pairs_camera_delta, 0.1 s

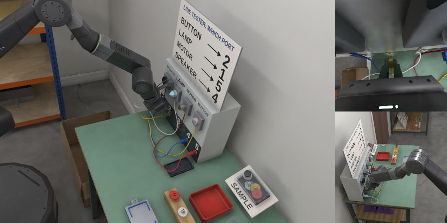R -17 6 1204, 33 52 79, 45 65 -61, 12. Base. Camera 1635, 13 -73 -67

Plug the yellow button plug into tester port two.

position x=+5 y=-1 z=+2 rotation rx=+0.0 ry=+0.1 rz=+0.0 grip=-12 | base forward=+0 left=+0 turn_left=+0.0
